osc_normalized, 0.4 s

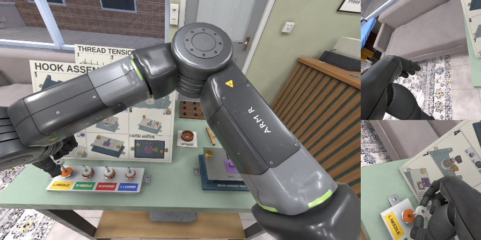R 468 123 67, 0 0 -100, 100 5 0, 8, tips 18 30 107, 18 63 108, 6 44 66, -10 42 59, -22 41 54. L 419 370 312, 0 0 -100, -100 0 0, 96, tips 15 12 123, 21 -106 124, 4 -106 125, -13 -107 122, -28 -104 102. Base. Head -29 32. Camera 153 -40 416, 65 -41 -64, -48 -87 8

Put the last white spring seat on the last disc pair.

[0.007, 0.005, -0.024, -0.008, -0.010, 0.000, 1.00, 0.000, 0.000, 0.000, 0.000, 0.000, 0.000, 0.000, 0.000, 0.000, 0.000, 0.000, 0.000, 0.000, 0.000, 0.000, 0.000, 0.000, 0.000, 0.000, 0.000, 0.000, -1.00, 0.000, 0.000, 0.000, 0.000, 0.000, 0.000, 0.000, 0.000, 0.000, 0.000, 0.000, 0.000, 0.000, 0.000, 0.000, 0.000, 0.000, 0.000, 0.000, 0.000]
